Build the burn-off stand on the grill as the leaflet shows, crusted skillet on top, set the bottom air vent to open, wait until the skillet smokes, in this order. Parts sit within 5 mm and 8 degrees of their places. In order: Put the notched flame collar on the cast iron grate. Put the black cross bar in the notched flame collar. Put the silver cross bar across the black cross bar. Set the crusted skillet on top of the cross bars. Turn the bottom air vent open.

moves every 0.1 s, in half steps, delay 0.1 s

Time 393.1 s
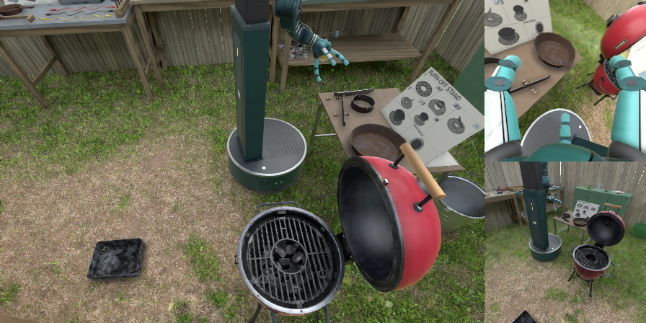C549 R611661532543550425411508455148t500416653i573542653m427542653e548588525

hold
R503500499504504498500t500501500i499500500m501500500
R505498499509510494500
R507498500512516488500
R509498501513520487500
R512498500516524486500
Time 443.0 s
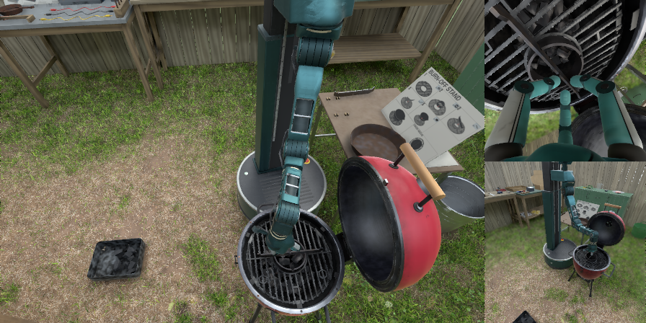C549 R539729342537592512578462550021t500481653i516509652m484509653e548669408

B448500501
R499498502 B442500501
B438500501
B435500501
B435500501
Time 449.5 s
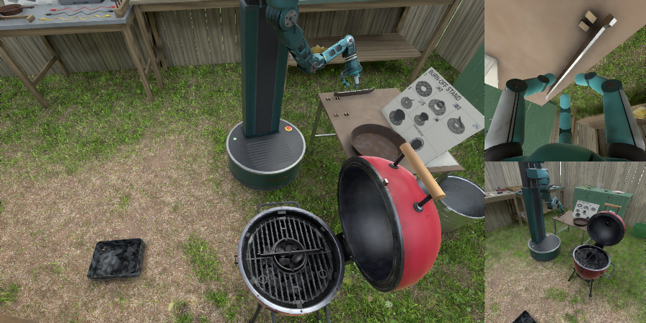C549 R665711572534594505486500599038t500472653i523513652m476514653e586665552

R497536510
R498542503
R499544502
R500540500
R500530500
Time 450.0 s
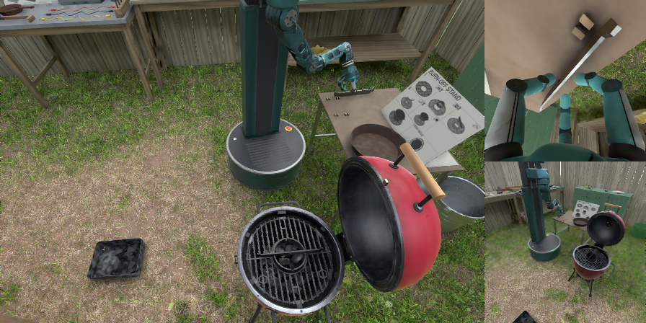C549 R664722573534594504487501599038t500472653i523513652m476514653e586665553

R500520500
R500510500
hold
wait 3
Rt500506500i496498500m505497500
hold
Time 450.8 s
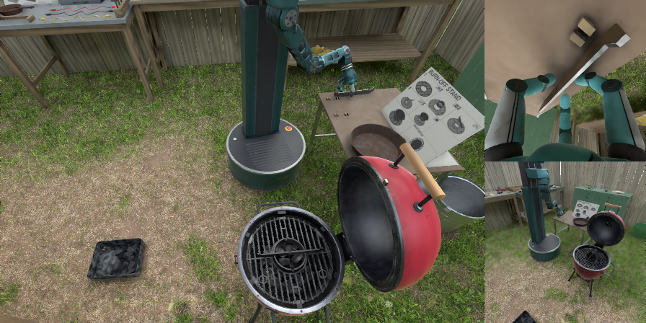C549 R664725573534594504487500599038t500473653i523513652m476514653e586665553

Rt500506500
Rt500506500i496498500m505497500
Rt500506500i496498500m505497500
Rt500506500i496498500m505497500
Rt500506500i496498500m505497500
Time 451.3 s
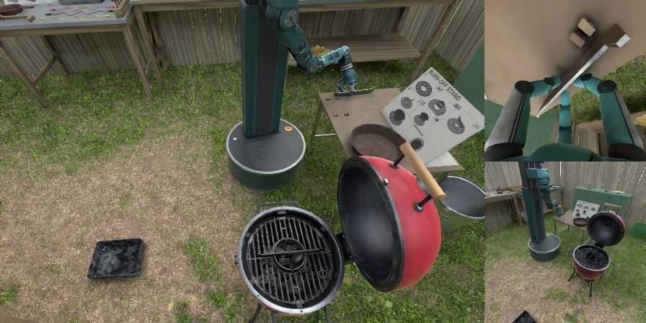C549 R664725573534594504487500599019t500484653i517510652m484509653e586665553

Rt500506500i496498500m505497500
Rt500506499i496498500m505497499
Rt500500499i496498500m505497499
Ri496498500m506497499
Ri496497500m501499499
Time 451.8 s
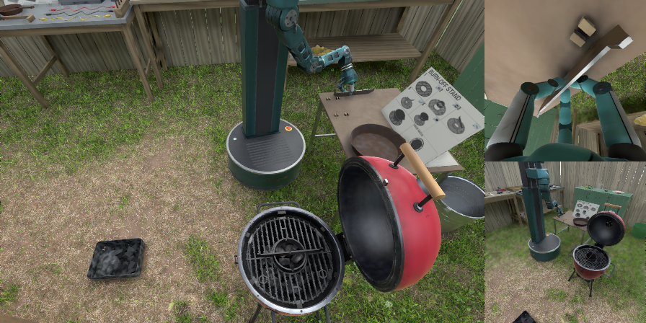C549 R664725573534594504487500599010t500487653i513507653m489506653e586665553

Ri495497500
Ri495497500
Ri495497499
R500500500i497499499m501500500
Rt500510495i487493491m512493493
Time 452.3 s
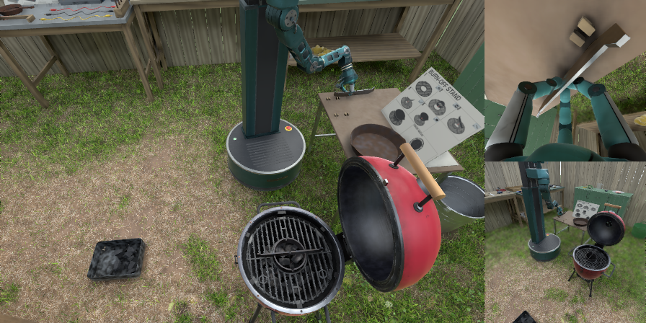C549 R664725573534594504487500599007t500486653i508505653m490506652e586665553

Rt500519489i477487482m522487484
Rt500525485i472484475m527485478
Rt500524486i473485477
Rt500523486m524486480
Rm524486481
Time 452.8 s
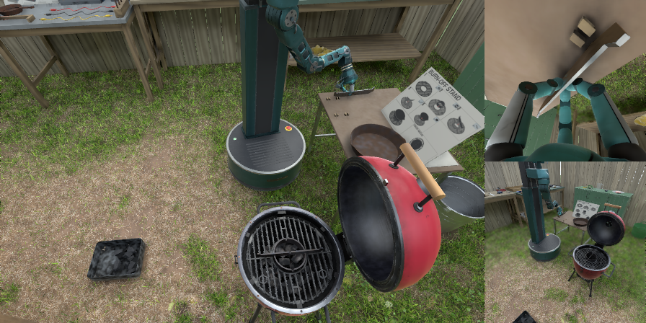C549 R664726573534594504487500599000t500487652i505503651m494503650e586665553

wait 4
R499496502
hold
hold
hold
R498478499
R499454497
R497434489500502500500
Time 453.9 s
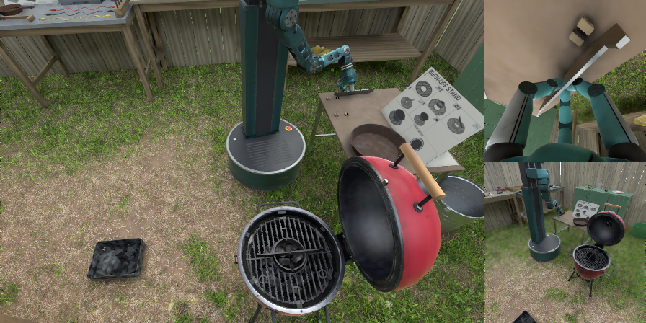C549 R664724574534594504487500599000t500487652i505503651m494503650e586665553

R495424474501504498500
R488440443501506498500
R482464414501508498500
R477482399499512497500
R474490397500514496500
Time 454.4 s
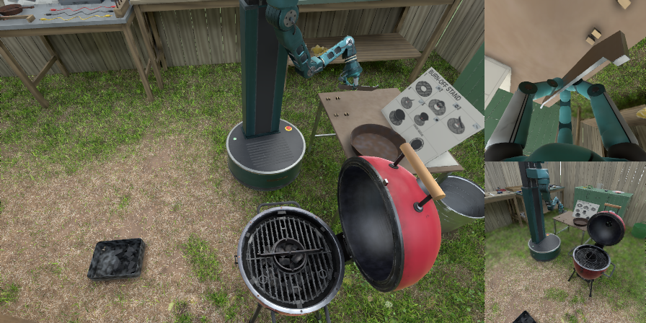C549 R661708562535594503492500600000t500487652i505503651m495503650e583669547

R470494400500514496500
R467494400499516497500
R464494401499518497500
R463494403499518497500
R460494405498520496500
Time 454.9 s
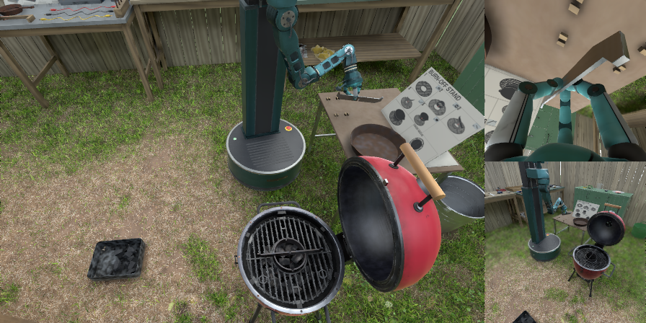C549 R652706531538593498508499600000t500487652i505503651m495503650e571677533

R457492406498520496500
R451492407498522499500
R450494409498524499500
R449494410498524499500
R446494411498526499500
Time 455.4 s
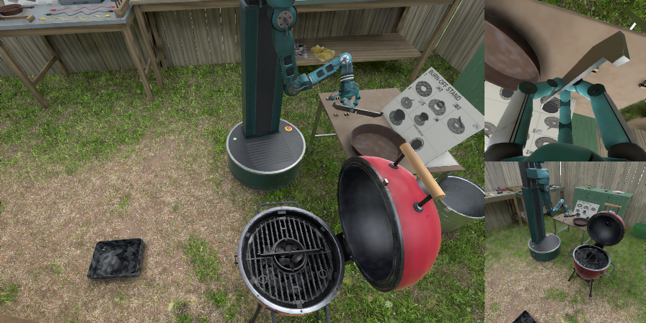C549 R641705507538592491526499597000t500487652i505503651m495503650e563680527

R443496413498528499500
R440498414498528499500
R439500416498530499500
R437502419497530501500
R434504420497532501500
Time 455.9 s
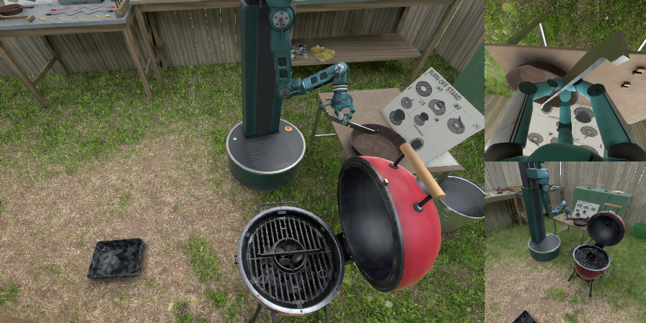C549 R625705483535592481550499587000t500487652i505503651m495503650e555681523

R433508422497532501500
R432510423497532501500
R431510425499530502500
R428514426499530502500
R427516427499532502500
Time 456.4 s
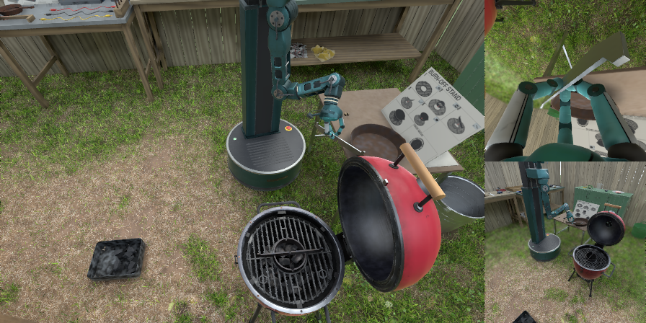C549 R606707461528592471573500569000t500487652i505503651m495503650e551681521

R428518430499530502500
R425520431499528502500
R424522433499528502500
R425522435499528502500
R422524436497526501500
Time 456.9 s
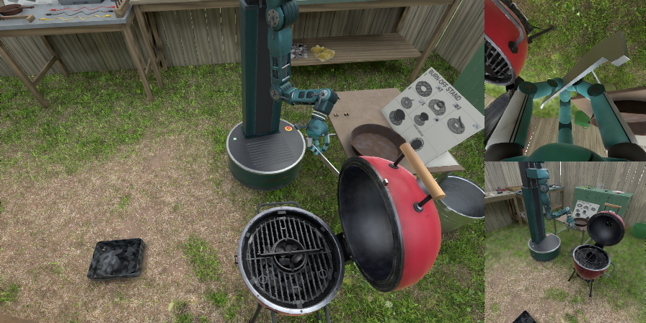C549 R585713442518592466589500546000t500487652i505503651m495503650e550681518

R422524436497524501500
R421524438499524502500
R420524439497522501500
R418524443498520499500
R418524443498518499500
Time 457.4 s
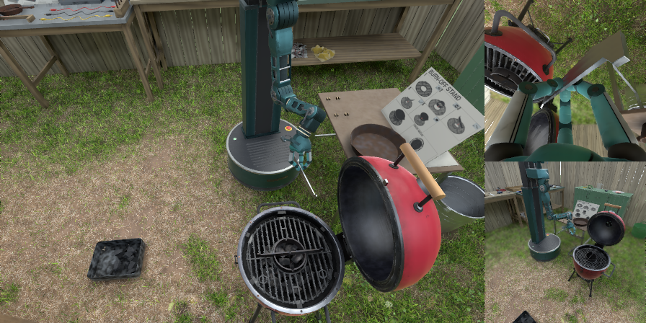C549 R562720425509592462597500525000t500487652i505503651m495503650e549680511

R415524443497518501500
R416522446497516501500
R421518452497514501500
R429516459497512501500
R442512469496510502500
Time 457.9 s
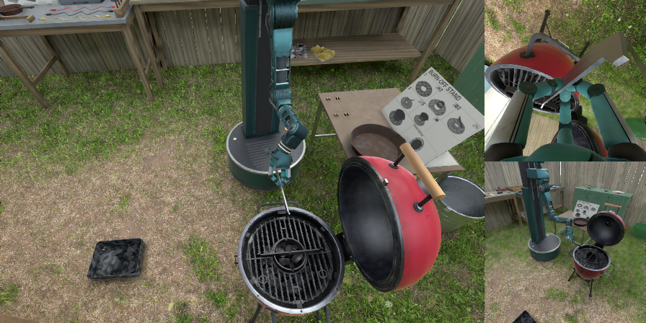C549 R539727410504592461600499510000t500487652i505503651m495503650e546678500

R458508477496508502500
R478502486497504501500
hold
hold
hold
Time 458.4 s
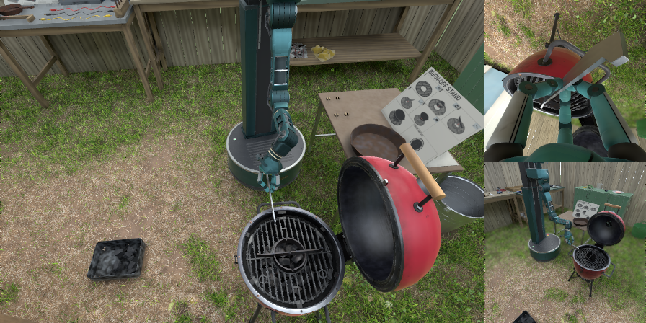C549 R529729405502591459600500504000t500487652i505503651m495503650e544676496

hold
hold
R501500498
hold
hold
hold
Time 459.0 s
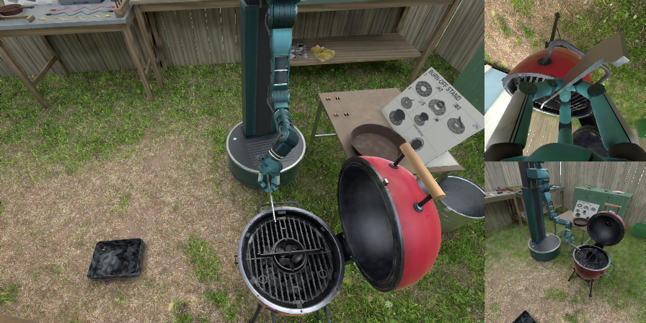C549 R529730405502591459600500504000t500487652i505503651m495503650e544676495

B503500500
B512500500
B526500500
B539500501
B549500501
